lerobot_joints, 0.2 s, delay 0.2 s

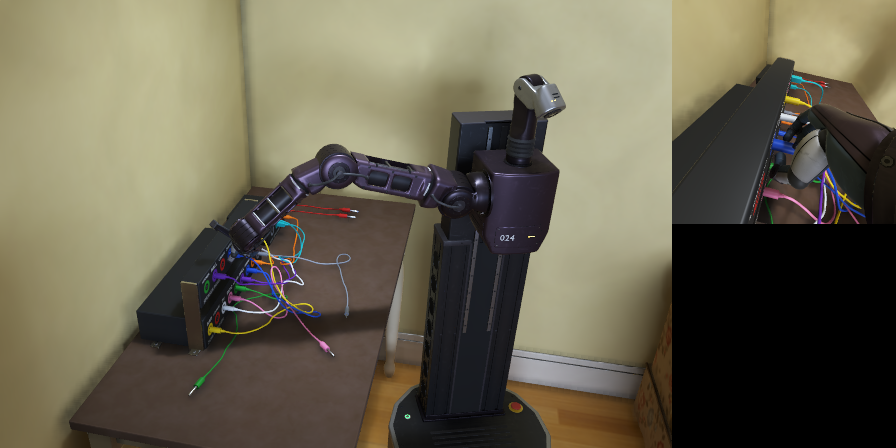R joints -7 113 -79 65 -58 65 -12, -21 -712 157, -25 -44 -86, -87 49 0, 9, tips 14 24 90, 15 54 91, 6 37 59, -8 34 52, -18 33 48. Torso joints 630. Base. Camera 1440 -631 1054, -87 11 -48, 12 99 1
{"j1.pos": -6.8, "j2.pos": 113.4, "j3.pos": -78.8, "j4.pos": 64.6, "j5.pos": -57.9, "j6.pos": 64.9, "j7.pos": -11.9, "grip.pos": 11, "thumb_x.pos": 13.6, "thumb_y.pos": 24.4, "thumb_z.pos": 90.5, "index_x.pos": 14.6, "index_y.pos": 54.5, "index_z.pos": 91.1, "middle_x.pos": 5.6, "middle_y.pos": 36.5, "middle_z.pos": 59.0, "ring_x.pos": -8.3, "ring_y.pos": 34.4, "ring_z.pos": 52.3, "little_x.pos": -17.7, "little_y.pos": 33.1, "little_z.pos": 48.2, "t1.pos": 630.2, "forward.pos": 0.0, "left.pos": 0.0, "turn_left.pos": 0.0}

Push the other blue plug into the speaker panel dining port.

{"j1.pos": -6.7, "j2.pos": 119.5, "j3.pos": -78.8, "j4.pos": 72.5, "j5.pos": -57.7, "j6.pos": 64.3, "j7.pos": -9.9, "grip.pos": 18, "thumb_x.pos": 14.3, "thumb_y.pos": 20.4, "thumb_z.pos": 90.0, "index_x.pos": 13.4, "index_y.pos": 58.2, "index_z.pos": 91.3, "middle_x.pos": 4.7, "middle_y.pos": 36.1, "middle_z.pos": 63.5, "ring_x.pos": -8.3, "ring_y.pos": 34.3, "ring_z.pos": 54.2, "little_x.pos": -17.7, "little_y.pos": 32.7, "little_z.pos": 49.5, "t1.pos": 630.2, "forward.pos": 0.2, "left.pos": 0.2, "turn_left.pos": 0.0}
